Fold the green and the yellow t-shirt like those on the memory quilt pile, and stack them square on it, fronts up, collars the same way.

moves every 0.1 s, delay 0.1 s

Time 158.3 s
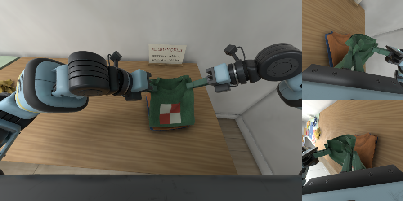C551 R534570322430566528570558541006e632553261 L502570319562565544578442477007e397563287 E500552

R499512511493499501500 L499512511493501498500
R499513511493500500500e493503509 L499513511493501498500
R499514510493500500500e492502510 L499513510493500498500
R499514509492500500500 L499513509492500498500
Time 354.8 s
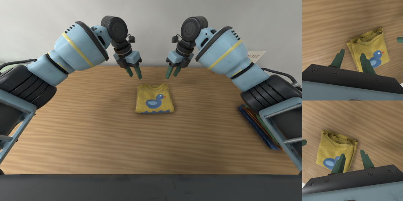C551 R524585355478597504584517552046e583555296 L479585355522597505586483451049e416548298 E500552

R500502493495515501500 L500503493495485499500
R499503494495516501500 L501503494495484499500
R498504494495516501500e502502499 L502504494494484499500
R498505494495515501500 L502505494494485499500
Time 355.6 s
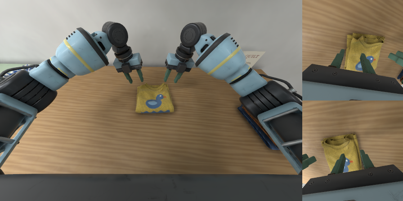C551 R523588350476597500597524504046e584559295 L481588349523597500597477499049e415552297 E500552

L501501499
hold
hold
R500503500500500500497 L501504499500500501500
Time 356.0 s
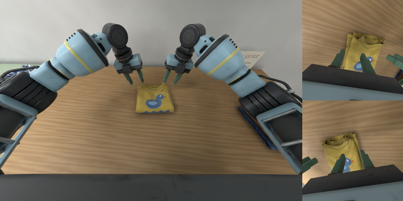C551 R523589350476597499597524502046e584560295 L481589349524597501597476502049e414552297 E500552

R499506500500500499496 L502508499500500502497
R498512500500499498500 L503513498499500502500
R498517500501499497500 L504517498500499503497
R498521499501499497500 L504521498500499504500
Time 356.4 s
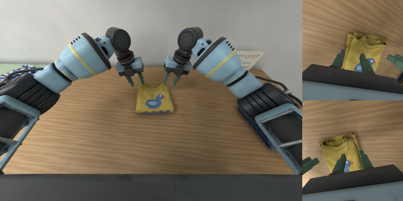C551 R522594350479598499598521502042e583562294 L482594348521598500598479502043e416554297 E500552

R498521499500498497497 L503522498500499504500
R499521500500499496500 L501522499500499504500
R499520500501500496500 L501520500500499504500e505503501
R499515500500500497500 L501515499500500504500
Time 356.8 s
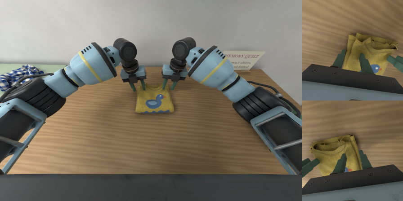C551 R521603349484599500599516504039e581565294 L483603348514599500599486504043e418557297 E500552

R500509500500500498500 L500509499
R501504500 L499504500500500501500
R501502500500500499500
hold
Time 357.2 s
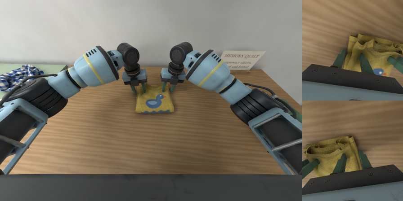C551 R521605349486599500599514504039e580566294 L483606348512599500599488504043e419557297 E500552

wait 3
R500501500 L501501501
R499502499 L501502501
R499504499
R500504500 L500502500
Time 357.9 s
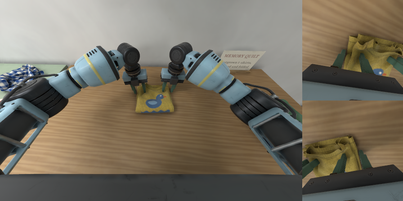C551 R521605349487599500599513504039e580566294 L483606348512599500599488504043e419558297 E500552

R500504500 L500502500
R500504500 L500502500
L501502500500499500500
R500503500 L501502501
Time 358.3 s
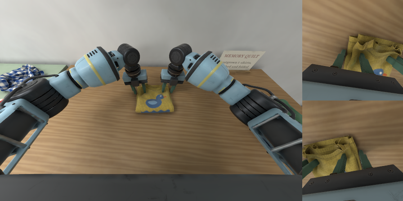C551 R521606349486599500599514504039e580566294 L483606348512599500599488504043e419558297 E500552

L500502501
L500502500
R500504500 L500503500
hold
